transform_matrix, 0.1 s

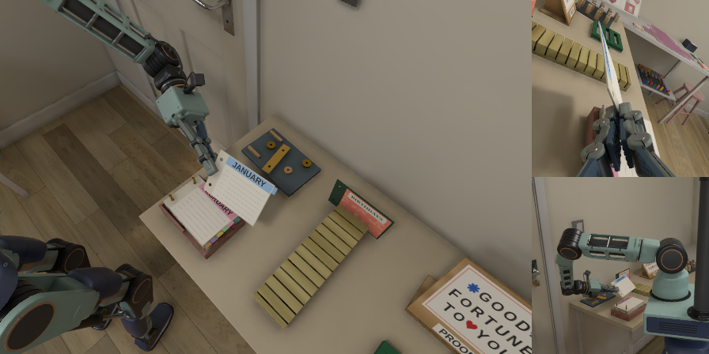R 354 -351 127, -62 -71 -32, -66 26 70, 2. Base. Camera 56 -579 676, 49 17 -86, 35 -94 2
matrix: 0.420 -0.662 -0.621 0.354 -0.650 0.258 -0.715 -0.351 0.634 0.703 -0.322 0.127; gripper: 0.002
base: 0.000 0.000 0.000

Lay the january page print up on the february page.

matrix: 0.498 -0.550 -0.671 0.345 -0.696 0.208 -0.687 -0.334 0.518 0.809 -0.279 0.124; gripper: 0.000
